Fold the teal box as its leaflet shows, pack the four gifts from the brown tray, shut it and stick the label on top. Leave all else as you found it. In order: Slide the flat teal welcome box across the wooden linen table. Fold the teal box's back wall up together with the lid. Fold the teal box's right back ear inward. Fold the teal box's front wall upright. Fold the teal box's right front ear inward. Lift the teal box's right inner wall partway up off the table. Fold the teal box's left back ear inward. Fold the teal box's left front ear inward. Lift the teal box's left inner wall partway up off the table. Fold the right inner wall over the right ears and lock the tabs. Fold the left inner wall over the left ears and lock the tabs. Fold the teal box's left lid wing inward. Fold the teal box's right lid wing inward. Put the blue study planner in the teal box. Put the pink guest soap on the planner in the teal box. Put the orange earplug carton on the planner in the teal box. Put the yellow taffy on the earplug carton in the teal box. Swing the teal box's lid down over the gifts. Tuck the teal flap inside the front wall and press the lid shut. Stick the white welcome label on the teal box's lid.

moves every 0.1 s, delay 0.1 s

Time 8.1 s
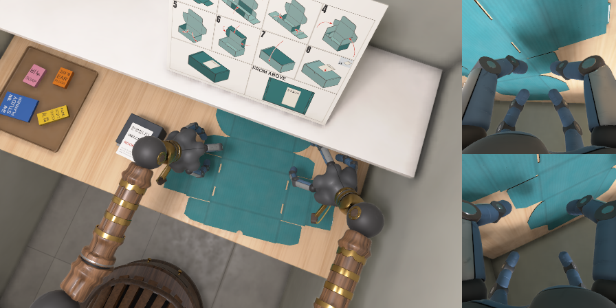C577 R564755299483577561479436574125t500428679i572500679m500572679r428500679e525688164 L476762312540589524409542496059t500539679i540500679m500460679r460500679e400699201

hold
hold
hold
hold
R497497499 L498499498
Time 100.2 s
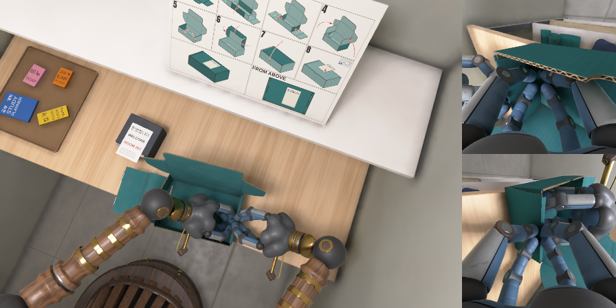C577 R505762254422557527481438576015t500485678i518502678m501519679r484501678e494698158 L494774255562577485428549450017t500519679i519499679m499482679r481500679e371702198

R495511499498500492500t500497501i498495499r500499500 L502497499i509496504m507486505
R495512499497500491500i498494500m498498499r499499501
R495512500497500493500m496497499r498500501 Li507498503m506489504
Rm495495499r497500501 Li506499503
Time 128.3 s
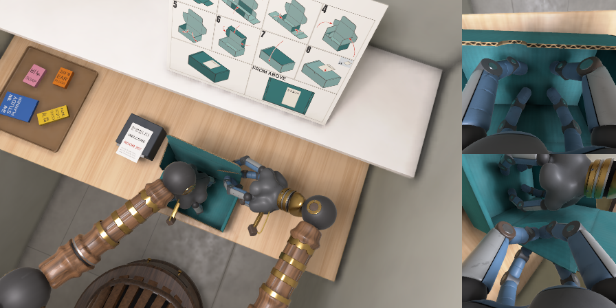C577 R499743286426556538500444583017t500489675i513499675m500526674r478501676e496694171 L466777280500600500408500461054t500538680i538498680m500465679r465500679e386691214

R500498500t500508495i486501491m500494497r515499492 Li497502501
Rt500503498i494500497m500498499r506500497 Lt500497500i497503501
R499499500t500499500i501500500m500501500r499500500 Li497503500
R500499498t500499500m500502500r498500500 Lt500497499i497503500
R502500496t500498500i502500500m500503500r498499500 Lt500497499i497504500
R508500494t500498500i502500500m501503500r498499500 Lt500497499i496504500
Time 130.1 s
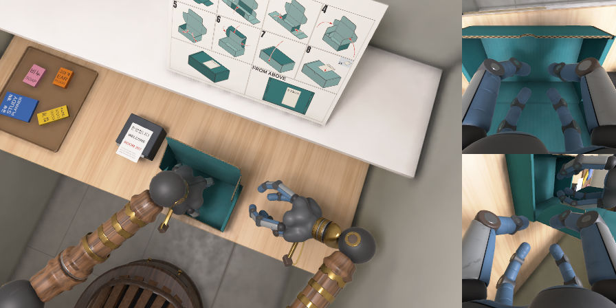C577 R522744266432562538491441580059t500463679i538500678m500542678r463500679e499695161 L466756277506599512407510465050t500535679i534500679m500465679r465500679e379698205

R501502470503495488500 L477487461507501491500
R501502470503495489500 L474491469506501492500
R501502470504496489500 L472494483503501494500
R501503469504496488500 L466496499500501496500
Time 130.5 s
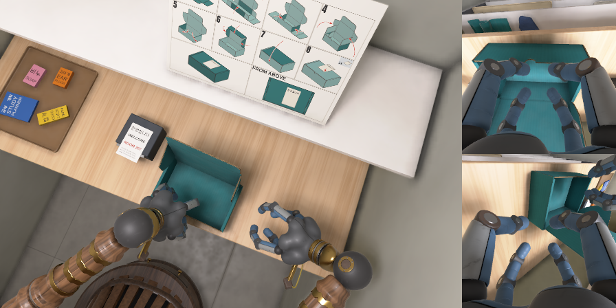C577 R523745253441571539476439575055t500463679i538500678m500538678r463500679e491701152 L457750263518596522409525468050t500535679i534500679m500465679r465500679e360707191

R502503470503495488500 L458497511498501497500
R502502470503495489500 L452498516498501497500
R501502470503496489500 L450497517498501497500
R501502470503496488500 L451497516497501497500
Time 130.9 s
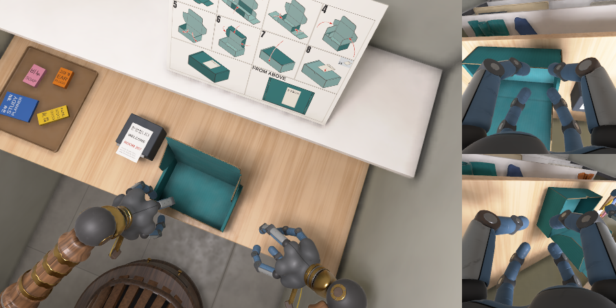C577 R525746240452578540461440570055t500463679i538500678m500538678r463500679e480705145 L440749266524595521410530469050t500535679i534500679m500465679r465500679e348709184

R501502471503496489500 L452497516497501497500
R501502477502497492500 L462498513498501497500
R500501485501498495500 L474499509
R500500493501498497500 L487500504
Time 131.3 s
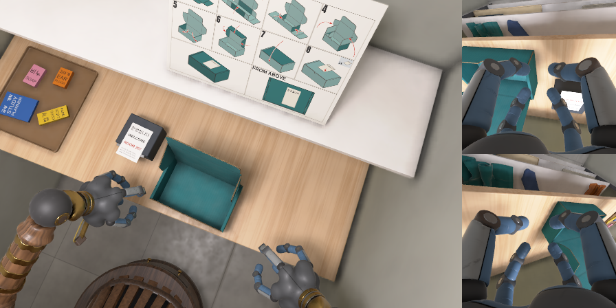C577 R526747228462582542448443564055t500463679i538500678m500538678r463500679e468708141 L421748272530594517411533469050t500535679i534500679m500465679r465500679e340710180

L495500501500500500500
hold
hold
hold
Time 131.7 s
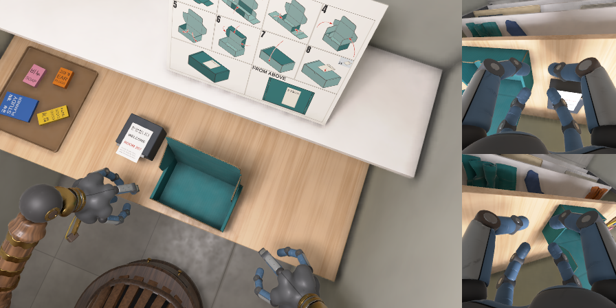C577 R527748227464583542446444563055t500463679i538500678m500538678r463500679e466708140 L418748274530594516411534470050t500535679i534500679m500465679r465500679e339710180

hold
L499499499
hold
L499499499
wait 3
B503507500
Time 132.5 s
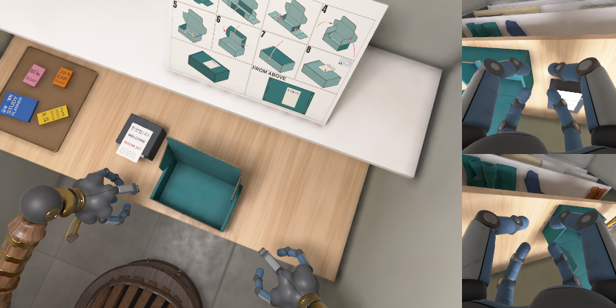C577 R527748227464583542446444563055t500463679i538500678m500538678r463500679e467708140 L418747273530594516411534470050t500535679i534500679m500465679r465500679e339710180

B509520500
R497499501 B516533500
B520541500
B519540500
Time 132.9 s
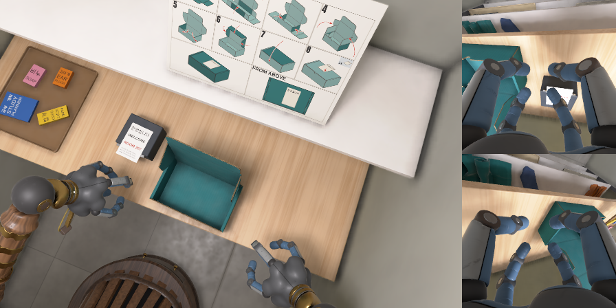C577 R522748232463583543446444563055t500463679i538500678m500538678r463500679e461708146 L413747278529594517411533470050t500535679i534500679m500465679r465500679e334710186

B514531500
B507515500
hold
hold
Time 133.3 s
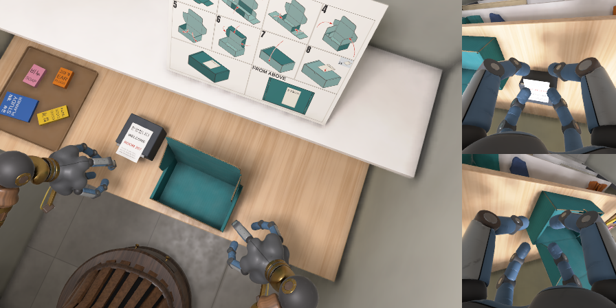C577 R509747244464584542445445563055t500463679i538500678m500538678r463500679e450709157 L400748291531594516411534469050t500535679i534500679m500465679r465500679e323710196

hold
hold
hold
hold
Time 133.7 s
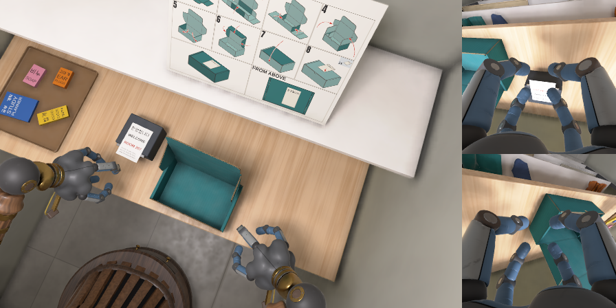C577 R512748242463583542446444563055t500463679i538500678m500538678r463500679e451708156 L403747289530594517411533470050t500535679i534500679m500465679r465500679e324710196

hold
hold
hold
L492499505500500501500t500501500i502500500m500499500r499500500
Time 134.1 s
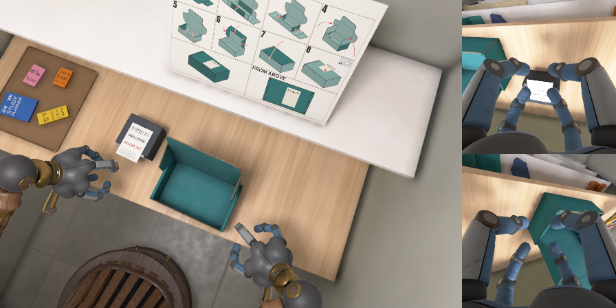C577 R510748243464583542446444563055t500463679i538500678m500538678r463500679e451708157 L402747290530594516411534469050t500535679i534500679m500465679r465500679e323710196

L481500513499499501500t500507500i507500500m500493500r493500500
L469500522498498502500t500512500i513500500m500488500r488500500
L459500528498498504500t500516500i517500500m500483500r484500500
L455500531497498504500t500517500i518500500m500482500r482500500
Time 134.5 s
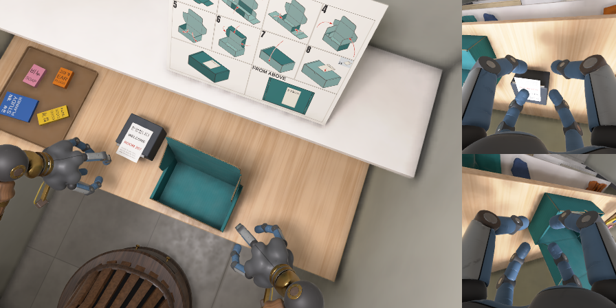C577 R511748243464583542446444563055t500463679i538500678m500538678r463500679e451708157 L392747296527595515411531468067t500544679i543500679m500457679r457500679e324710197

L454501531497498504500t500518500i518500500m500481500r481500500
L455504531498497504500t500518500i518500500m500481500r481500500
L456508530498497505500t500518500i519500500m500481500r481500500
L457511530498498505500t500517500i519500500m500482500r481500500
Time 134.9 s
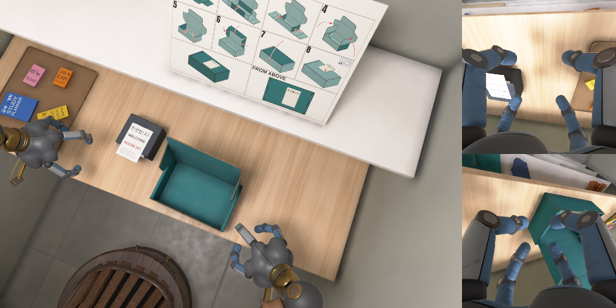C577 R511748243464583542446444563055t500463679i538500678m500538678r463500679e451708157 L373749310521597512410524463112t500567679i565500679m500435679r435500679e328709204

L457511530498498505500r487500500
L456511530498498505500
L457511530498497504500
L457512530498497504500
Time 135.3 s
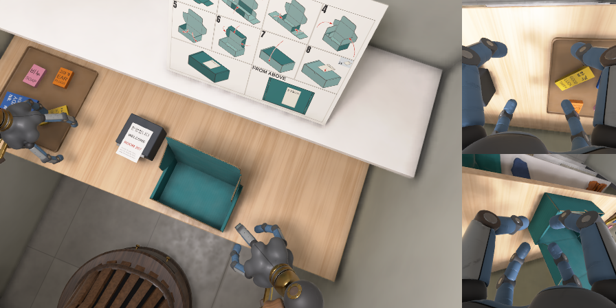C577 R511748243464583542446444563055t500463679i538500678m500538678r463500679e451708157 L353754323515599508410517460140t500580679i580500679m500420679r420500679e331707215

L457511530499498505500
L457511530499498505500
L457511530498497505500
L457511530498497505500
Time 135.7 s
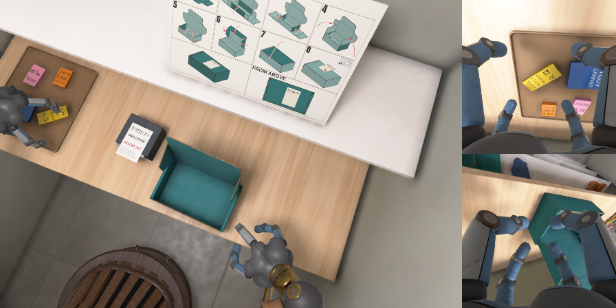C577 R511748243464583542446444563055t500463679i538500678m500538678r463500679e451709157 L337759334510599505410511457141t500580679i581500679m500420679r419500679e333704227

L457511530499498505500
L457511530499498505500e498483537
L459510529499497505500e497481537
L469507522499498504500
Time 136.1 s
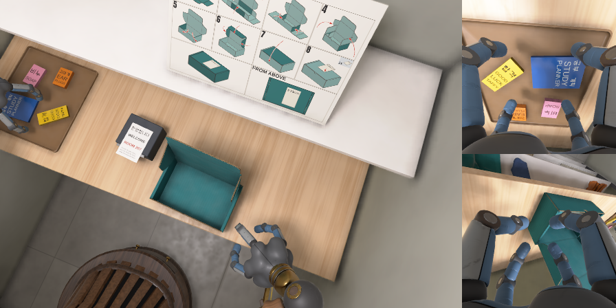C577 R511748243464583542446444563055t500463679i538500678m500538678r463500679e451709157 L315765349503600501412503453141t500580679i581500679m500420679r419500679e332697243

L479504514500499503500
L490502507
L497500501
hold
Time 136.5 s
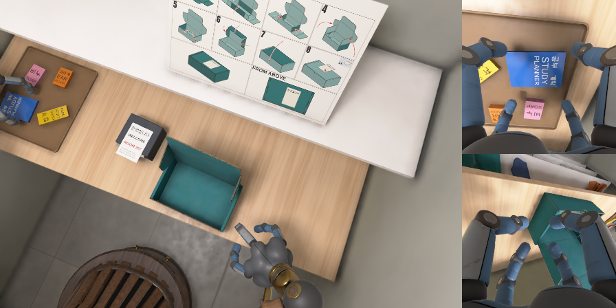C577 R510748243464583542446444563055t500463679i538500678m500538678r463500679e450709157 L307768354501600499412500452141t500581679i581500679m500420679r419500679e329692253

hold
hold
hold
L501505499t500502500i502500500m500498500r498500500
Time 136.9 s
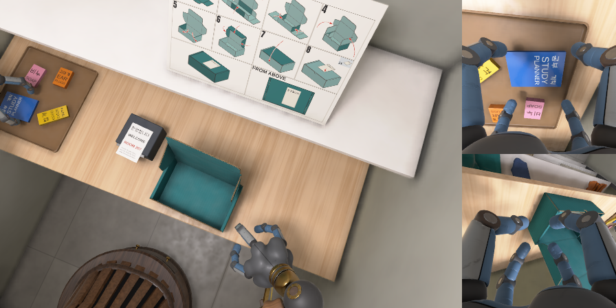C577 R511748243464583542446444563055t500463679i538500678m500538678r463500679e450709157 L307768354500600500412500452141t500580679i581500679m500420679r419500679e329692252

L503512499
L503517498
L502517498
L501516498
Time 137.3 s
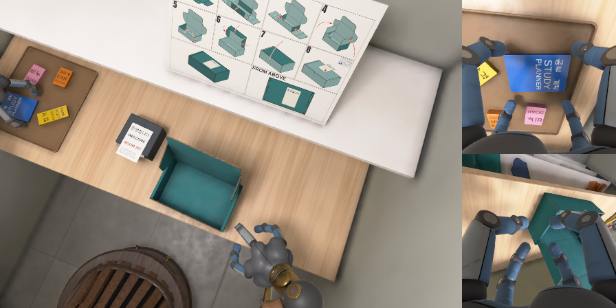C577 R511748243464583542446444563055t500463679i538500678m500538678r463500679e451709157 L309774354500600500412500452144t500582679i582500679m500418679r418500679e329692252

L501512499
L500506499
hold
Lm499499500
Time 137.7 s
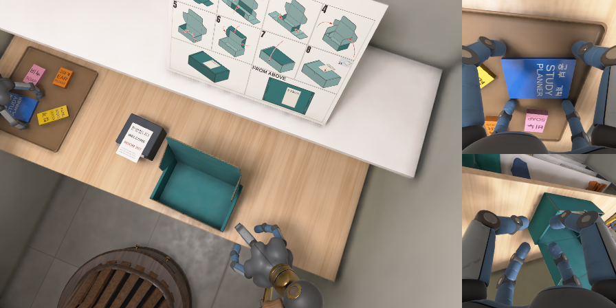C577 R511748243464583542446444563055t500463679i538500678m500538678r463500679e450709157 L309778354500600500412500452144t500582679i583500679m500418679r418500679e329692253

hold
Lt500496500i498499500m500502500r503500500
Lt500491500i492499500m500508500r508500500
Lt500489500i488499500m500511500r512500500
Lt500492500i488500500m500512500r512500500
Lt500495500i488500500m500512500r512500500
